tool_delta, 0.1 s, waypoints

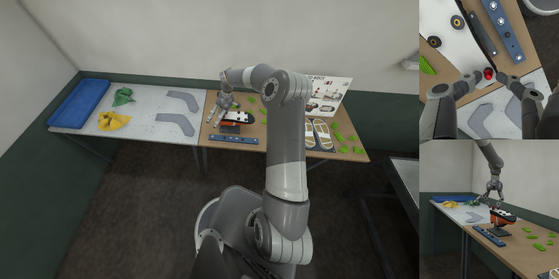R 96 749 632, 0 100 0, -67 0 -74, 25, tips 0 -25 176, 30 127 155, 0 23 178, -30 126 155. Camera 935, 0 87 50, 100 0 0

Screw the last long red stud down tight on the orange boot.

R500500499500500489499t500500500m500499500r500499501
